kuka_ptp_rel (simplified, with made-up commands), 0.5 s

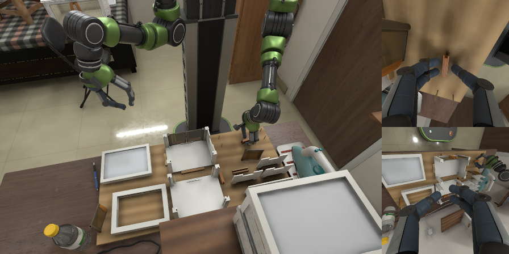R joints 47 -9 130 0 -103 -136, 330 -392 352, 18 46 -87, -11 89 45, 15, tips 0 -17 146, 12 15 146, -12 16 146. L joints -23 2 65 16 -96 29, 367 78 42, 13 2 -99, -98 -15 -13, 22, tips 0 20 145, 12 -19 146, -12 -19 146. Torso joints 831. Base. Camera 830 -273 842, -59 11 -80, 20 98 -1

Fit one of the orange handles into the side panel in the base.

R: GRIP(15.1)
L: PTP_REL {A1 0.06, A2 0.06, A3 -0.25, A4 -0.03, A5 0.16, A6 -0.10}
L: GRIP(12.3)
L: SET_thumb({thumb_x 0.0, thumb_y -4.2, thumb_z 0.1})
L: SET_index({index_x 0.0, index_y 4.6, index_z 0.1})
L: SET_middle({middle_x 0.0, middle_y 4.1, middle_z 0.1})
